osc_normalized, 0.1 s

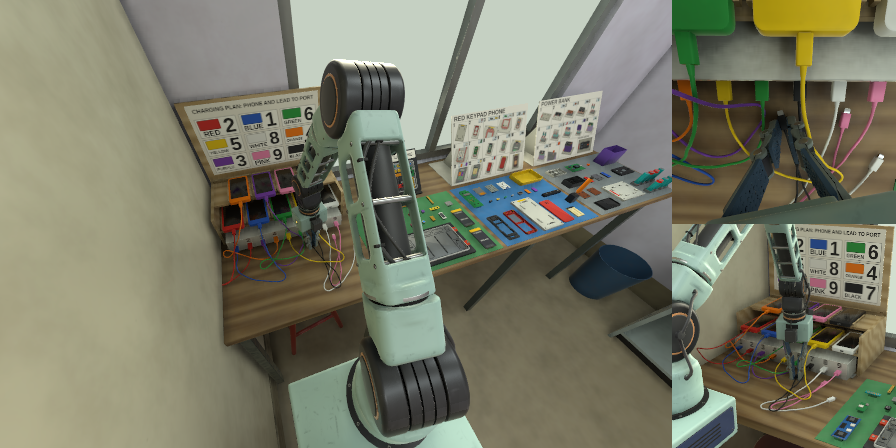R 534 18 22, 7 1 -100, 27 -96 1, 11. Base. Camera -5 110 707, 64 -22 -74, -32 -95 0

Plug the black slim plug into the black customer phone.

[-0.004, 0.007, 0.026, 0.000, 0.000, 0.000, 1.00, 0.000, 0.000, 0.000]
